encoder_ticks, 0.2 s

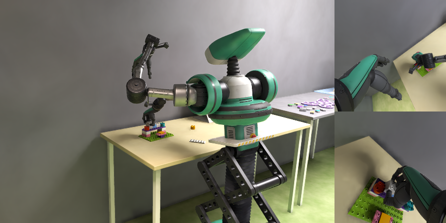R joints 84 -9 -87 50 42 -64 62, 625 146 818, 1 0 -100, 99 11 1, 16, tips 17 25 106, 17 68 107, 6 45 63, -10 43 56, -22 42 51. L joints 98 60 -45 110 76 -105 41, 485 262 1166, 0 0 -100, -100 0 0, 96, tips 15 12 123, 21 -106 124, 4 -106 125, -13 -107 122, -28 -104 102. Torso joints 203. Base. Camera -1095 1210 1428, 79 -56 -25, -57 -82 2
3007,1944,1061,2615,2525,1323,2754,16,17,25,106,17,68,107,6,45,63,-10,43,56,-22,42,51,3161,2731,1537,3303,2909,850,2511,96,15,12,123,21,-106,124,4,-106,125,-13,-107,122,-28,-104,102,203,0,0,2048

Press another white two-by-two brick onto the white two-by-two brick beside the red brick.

3004,1935,1058,2596,2528,1327,2745,1,18,37,102,20,53,102,6,44,63,-10,43,56,-21,41,51,3162,2729,1536,3297,2907,850,2507,96,15,12,123,21,-106,124,4,-106,125,-13,-107,122,-28,-104,102,202,0,0,2048
